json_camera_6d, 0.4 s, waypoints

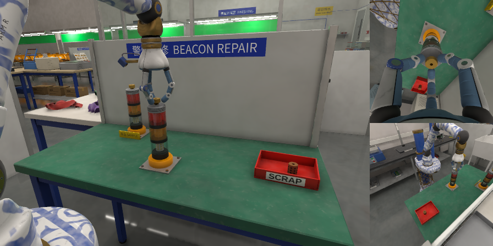R -90 -77 701, 4 94 33, 48 -30 82, 31, tips 0 -24 146, 20 12 147, -20 12 146. Base. Camera 389, -3 -94 -33
{"arm": {"position": [-0.090, -0.077, 0.701], "rotation": [-0.876, -0.123, 0.466, 0.480, -0.305, 0.823], "gripper": 0.031, "thumb": [0.000, -0.024, 0.146], "index": [0.020, 0.012, 0.147], "middle": [-0.020, 0.012, 0.146]}, "base": [0.000, 0.000, 0.000]}

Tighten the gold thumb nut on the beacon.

{"arm": {"position": [-0.089, -0.077, 0.700], "rotation": [-0.914, 0.167, -0.370, -0.404, -0.283, 0.870], "gripper": 0.032, "thumb": [0.000, -0.024, 0.146], "index": [0.020, 0.011, 0.147], "middle": [-0.020, 0.012, 0.146]}, "base": [0.000, 0.000, 0.000]}
